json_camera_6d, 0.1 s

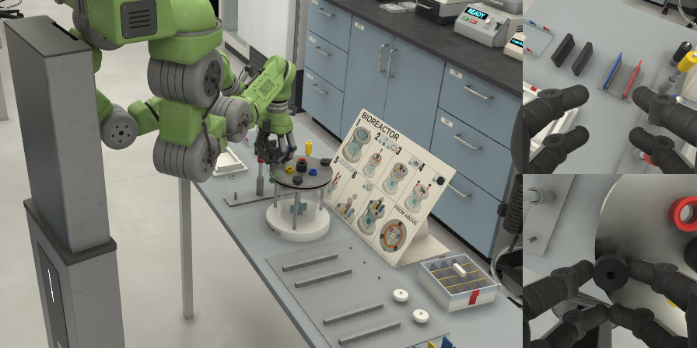R 35 -41 1800, -3 88 48, 80 31 -51, 23, tips 18 -19 147, 18 21 146, -18 5 142, -18 -8 142. L -25 -179 1927, 40 42 81, 76 34 -55, 32, tips 18 24 147, 18 -24 147, -18 -25 147, -18 24 147. Base. Camera 1033, 3 -87 -49
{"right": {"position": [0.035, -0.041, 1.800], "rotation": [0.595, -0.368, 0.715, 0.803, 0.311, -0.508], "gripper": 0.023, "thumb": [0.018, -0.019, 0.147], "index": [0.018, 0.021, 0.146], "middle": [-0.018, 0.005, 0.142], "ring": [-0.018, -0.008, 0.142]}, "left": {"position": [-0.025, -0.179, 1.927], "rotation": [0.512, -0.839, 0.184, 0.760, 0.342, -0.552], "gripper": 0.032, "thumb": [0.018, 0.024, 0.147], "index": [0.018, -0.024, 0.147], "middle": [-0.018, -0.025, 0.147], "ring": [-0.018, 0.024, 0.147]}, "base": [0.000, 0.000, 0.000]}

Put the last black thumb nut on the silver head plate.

{"right": {"position": [0.042, -0.043, 1.800], "rotation": [0.292, -0.451, 0.843, 0.956, 0.168, -0.242], "gripper": 0.025, "thumb": [0.018, -0.020, 0.147], "index": [0.018, 0.022, 0.146], "middle": [-0.018, 0.007, 0.142], "ring": [-0.018, -0.010, 0.142]}, "left": {"position": [-0.025, -0.179, 1.927], "rotation": [0.512, -0.839, 0.184, 0.760, 0.343, -0.552], "gripper": 0.032, "thumb": [0.018, 0.024, 0.147], "index": [0.018, -0.024, 0.147], "middle": [-0.018, -0.024, 0.147], "ring": [-0.018, 0.024, 0.147]}, "base": [0.000, 0.000, 0.000]}
